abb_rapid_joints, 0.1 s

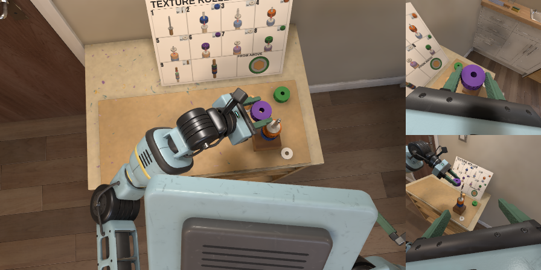R joints 140 120 -25 144 -53 79 3, 238 -360 406, 90 14 -42, 33 -85 41, 110. L joints 109 -3 -53 88 -107 68 -3, 501 -210 270, 11 -83 -54, -99 -12 -1, 51. Torso joints 305. Base. Camera 312 7 1030, 23 -7 -97, -33 -95 0
T_ROB_R: MoveAbsJ [139.9,120.5,-24.6,143.8,-53.3,79.0,3.1], vmax, fine, tool0;
T_ROB_R: g_MoveTo 110.0;
T_ROB_L: MoveAbsJ [108.8,-3.0,-53.1,87.9,-106.9,68.3,-3.3], vmax, fine, tool0;
T_ROB_L: g_MoveTo 50.8;
Set_torso [305.1];
Set_base [0.0,0.0,0.0];

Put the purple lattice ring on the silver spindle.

T_ROB_R: MoveAbsJ [139.9,120.5,-24.5,143.8,-53.3,79.0,3.1], vmax, fine, tool0;
T_ROB_L: MoveAbsJ [108.7,-7.8,-54.6,84.1,-105.9,66.6,-6.6], vmax, fine, tool0;
T_ROB_L: g_MoveTo 41.4;
Set_base [0.0,0.1,0.0];
